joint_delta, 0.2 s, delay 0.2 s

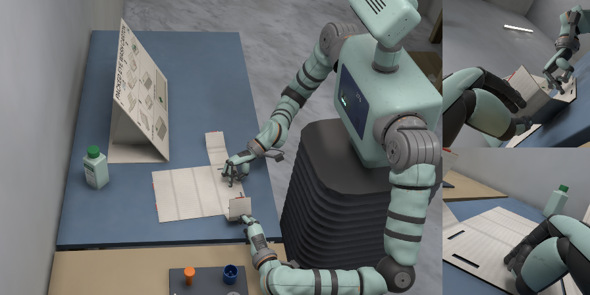R joints 17 20 -48 118 0 -66 90, 425 8 12, 32 47 -83, 94 -3 34, 0, tips 18 37 67, 14 40 105, 5 37 63. L joints 12 40 -9 91 150 -77 -69, 429 195 47, 19 -76 -62, -14 60 -78, 13, tips 13 -28 103, 18 -52 104, 3 -55 104. Torso joints 229. Base. Camera 729 948 1147, -19 -68 -71, -98 20 7

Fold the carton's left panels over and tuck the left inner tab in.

R501499499493498503501500t501501501i500500500m500500500 L505495496480508482492507t500505501i500496501m500500501 B500500500
